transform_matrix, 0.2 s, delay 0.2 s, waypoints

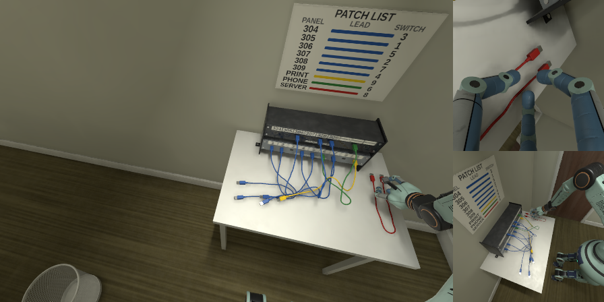R 538 -311 60, 71 -2 -71, 34 -87 36, 25, tips 0 -21 147, 18 10 147, -18 10 147. Base. Camera 47 226 758, 61 13 -79, 21 -98 0
matrix: 0.623 0.336 0.707 0.538 0.489 -0.872 -0.017 -0.311 0.610 0.357 -0.707 0.060; gripper: 0.025; thumb: 0.000 -0.021 0.147; index: 0.018 0.010 0.147; middle: -0.018 0.010 0.147
base: 0.000 0.000 0.000

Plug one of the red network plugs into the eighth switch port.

matrix: 0.622 0.324 0.713 0.556 0.482 -0.876 -0.022 -0.310 0.617 0.358 -0.701 0.057; index: 0.018 0.011 0.147
